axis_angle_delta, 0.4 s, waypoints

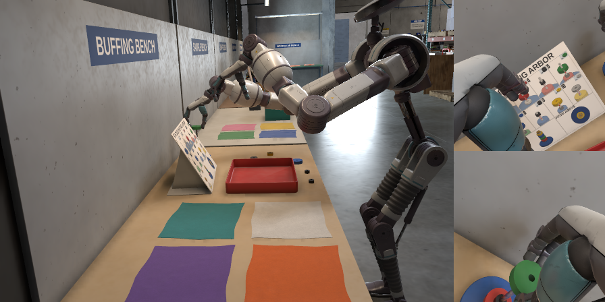R 1007 -153 194, 5 1 -100, 100 0 5, 47, tips 20 23 153, 30 90 154, 6 91 154. L 776 151 376, 0 0 -100, -100 0 0, 119, tips 22 14 152, 30 -130 154, 6 -130 154. Base. Camera 614 2005 586, 10 -96 -24, -99 -9 -5

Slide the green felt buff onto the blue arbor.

right position: 0.0 0.0 -0.4; gripper: 3.2; thumb: 0.1 1.4 -0.2; index: -0.1 -0.9 -0.1; middle: -0.1 -0.4 -0.1
left position: 0.0 0.0 0.0
base: 0.0 0.0 0.0
